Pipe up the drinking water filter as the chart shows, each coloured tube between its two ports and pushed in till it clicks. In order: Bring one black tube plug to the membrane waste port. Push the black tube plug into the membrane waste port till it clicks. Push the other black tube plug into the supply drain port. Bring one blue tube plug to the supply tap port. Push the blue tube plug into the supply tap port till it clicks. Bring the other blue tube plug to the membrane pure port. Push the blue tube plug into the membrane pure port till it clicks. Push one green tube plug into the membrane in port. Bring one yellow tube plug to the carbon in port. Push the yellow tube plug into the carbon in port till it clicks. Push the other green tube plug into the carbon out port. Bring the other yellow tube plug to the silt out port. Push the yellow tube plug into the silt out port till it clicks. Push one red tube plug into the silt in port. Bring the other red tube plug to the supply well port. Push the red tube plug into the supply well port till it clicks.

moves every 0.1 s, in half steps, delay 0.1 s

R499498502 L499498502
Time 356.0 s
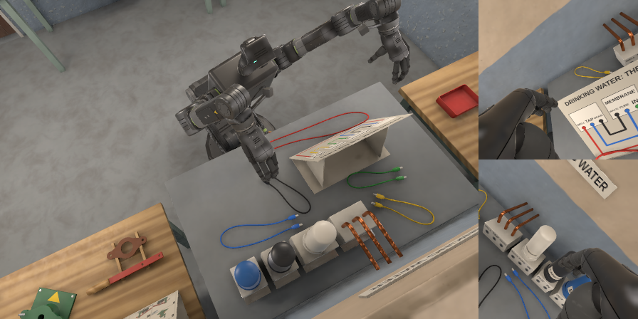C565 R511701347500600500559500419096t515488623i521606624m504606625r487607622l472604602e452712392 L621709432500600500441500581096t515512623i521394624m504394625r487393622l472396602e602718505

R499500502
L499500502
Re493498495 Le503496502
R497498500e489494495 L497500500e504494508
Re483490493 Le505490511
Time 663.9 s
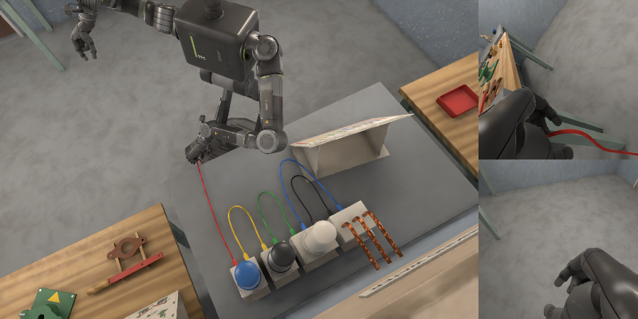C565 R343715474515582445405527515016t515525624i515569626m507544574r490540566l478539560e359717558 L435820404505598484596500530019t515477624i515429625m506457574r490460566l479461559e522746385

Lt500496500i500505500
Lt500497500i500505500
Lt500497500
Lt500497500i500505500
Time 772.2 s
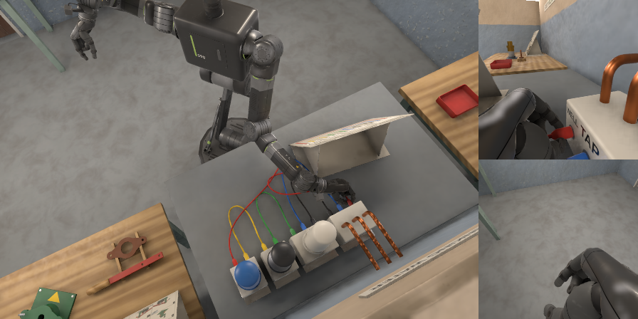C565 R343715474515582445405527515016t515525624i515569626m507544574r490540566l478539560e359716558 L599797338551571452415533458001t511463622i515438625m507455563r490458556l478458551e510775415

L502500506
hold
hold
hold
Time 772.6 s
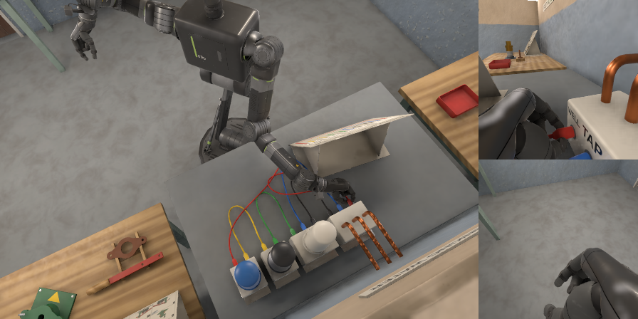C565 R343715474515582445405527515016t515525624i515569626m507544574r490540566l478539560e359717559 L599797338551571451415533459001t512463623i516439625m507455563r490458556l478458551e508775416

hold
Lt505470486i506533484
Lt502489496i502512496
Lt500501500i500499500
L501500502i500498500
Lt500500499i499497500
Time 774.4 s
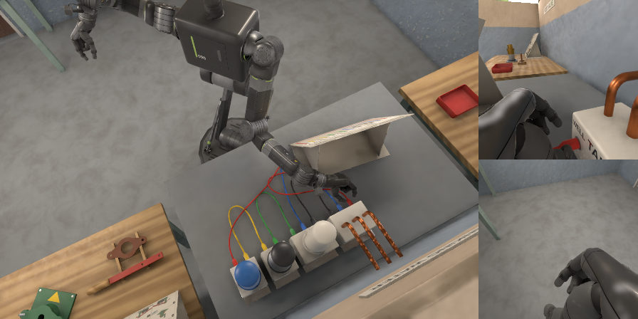C565 R343715474515582445405527515016t515525624i515569626m507544574r490540566l478539560e359717559 L597788341551571451415533460016t515475624i515431625m506457574r490460565l479461559e504775417

L442426496e502506510
L440426496e508506510
L441426498500500500500e512506508
L444428499e517506504
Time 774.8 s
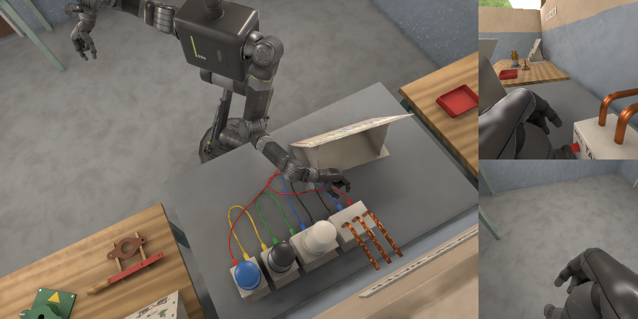C565 R343715474515582445405527515016t515525624i515569626m507544574r490540566l478539560e359717559 L586774341551571452415533459016t515475624i515431625m506457574r490460566l479461560e503776418

L452442500e520506501
L466458501500502500500e523506499
L482478499e517504500
hold
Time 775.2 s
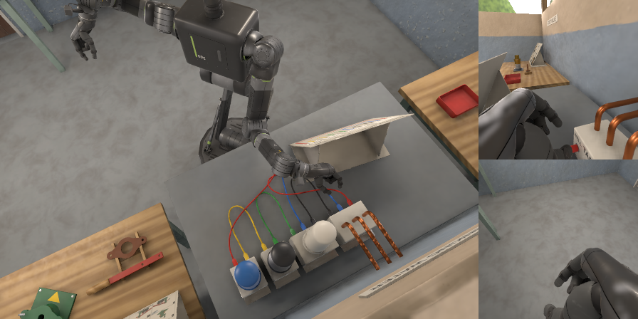C565 R343715474515582445405527515016t515525624i515569626m507544574r490540566l478539560e359717559 L577763342551571452415533459016t515475624i515431625m506457574r490460566l479461560e507777419

hold
hold
hold
hold
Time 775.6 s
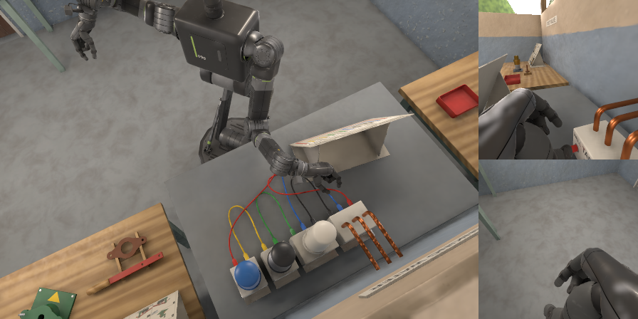C565 R343715474515582445405527515016t515525624i515569626m507544574r490540566l478539560e359717559 L576762342551571451415533460016t515475624i515431625m506457574r490460566l479461560e508777419

hold
hold
hold
hold
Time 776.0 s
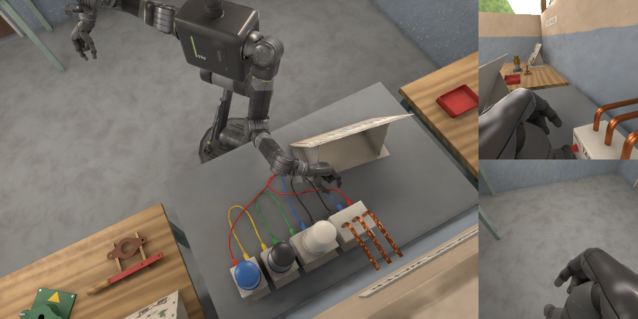C565 R343715474515582445405527515016t515525624i515569626m507544574r490540566l478539560e359717559 L576762342551571451415533460016t515475624i515431625m506457574r490460566l479461560e508777419

hold
hold
hold
hold
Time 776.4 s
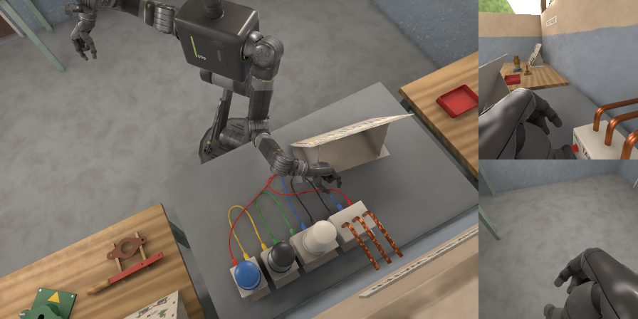C565 R343715474515582445405527515016t515525624i515569626m507544574r490540566l478539560e359717559 L576762342551571451415533460016t515475624i515431625m506457574r490460566l479461560e508777419

done
